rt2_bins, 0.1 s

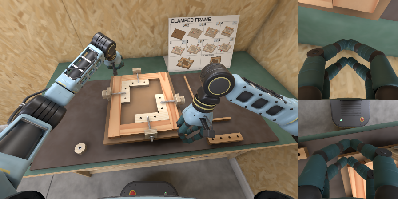R 295 -134 110, -26 13 -96, 4 99 12, 0, tips 19 -3 131, 19 10 130, -19 5 131, -19 -8 130. L 702 183 108, 57 6 -82, -23 97 -9, 0, tips 19 4 131, 19 -8 131, -19 -8 131, -19 5 131. Base. Head 0 52. Camera 129 -1 529, 61 0 -79, 0 -100 0

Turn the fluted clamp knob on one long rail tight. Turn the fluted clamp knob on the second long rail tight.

0 125 129 127 125 128 138 255 128 128 128 128 128 128 128 128 128 128 128 128 128 128 128 128 128 128 254 128 128 128 128 128 128 128 128 128 128 128 128 128 128 128 128 128
